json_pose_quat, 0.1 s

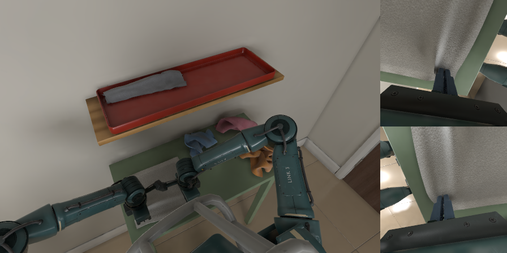R 386 -98 16, 0 0 -100, 100 1 0, 4. L 400 76 16, 0 1 -100, -100 0 0, 4. Base. Camera 53 44 836, 60 -29 -75, -44 -90 -1
{"right": {"position": [0.386, -0.098, 0.016], "rotation": [0.002, -0.704, -0.710, 0.000], "gripper": 0.004}, "left": {"position": [0.400, 0.076, 0.016], "rotation": [0.003, -0.707, 0.707, 0.003], "gripper": 0.004}, "base": [0.000, 0.000, 0.000]}

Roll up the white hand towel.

{"right": {"position": [0.385, -0.101, 0.040], "rotation": [-0.013, -0.704, -0.710, -0.013]}, "left": {"position": [0.394, 0.076, 0.041], "rotation": [0.014, -0.707, 0.707, -0.011]}}
